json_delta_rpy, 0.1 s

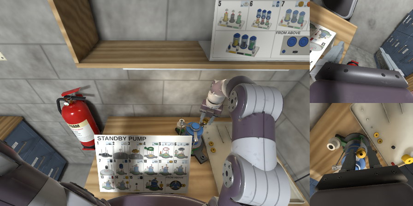R 494 -268 189, 1 0 -100, -43 -90 -1, 35. L 136 387 178, 0 -1 -100, -30 95 -1, 94. Base. Camera 24 2 769, 72 1 -69, 1 -100 0

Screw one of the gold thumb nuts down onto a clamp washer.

{"right": {"position": {"x": 0.1, "y": 0.6, "z": 0.1}, "rotation": {"roll": -0.1, "pitch": 0.1, "yaw": -11.9}, "grip": 0.00}}
